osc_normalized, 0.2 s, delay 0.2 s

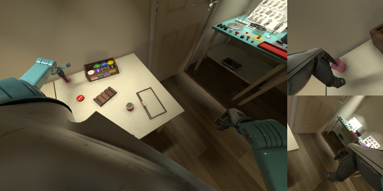R 445 -200 142, 1 0 -100, 99 -10 1, 33, tips 16 14 124, 15 79 125, 6 44 74. L 256 799 61, 1 2 -100, -22 -97 -2, 39, tips 15 -10 124, 14 -85 125, 7 -43 74. Base. Head 31 57. Camera 120 35 621, 46 28 -84, 52 -85 0

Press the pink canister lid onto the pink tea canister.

[0.000, 0.000, 0.000, 0.000, 0.000, 0.000, 0.32, 0.000, 0.000, 0.000, 0.000, 0.000, 0.000, 0.000, 0.000, 0.000, -0.001, -0.010, -0.016, 0.000, 0.000, 0.000, 0.22, 0.000, 0.000, 0.000, 0.005, 0.008, -0.001, 0.000, 0.000, 0.000, 0.000, 0.000, 0.000, 0.000, 0.000]
